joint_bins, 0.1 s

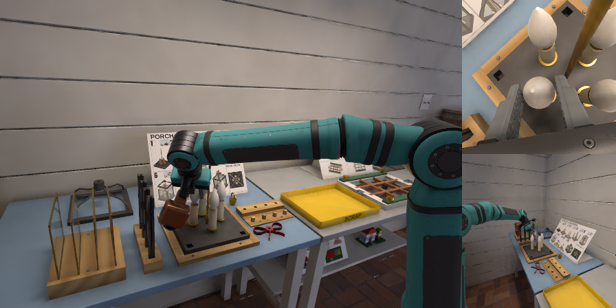R joints -32 8 95 -35 73 -92, 716 271 152, 38 -41 -83, -73 -68 0, 36. Base. Camera 77 728 555, 69 -65 -31, -67 -74 7

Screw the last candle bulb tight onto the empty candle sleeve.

131 121 136 135 105 90 95 128 128 128
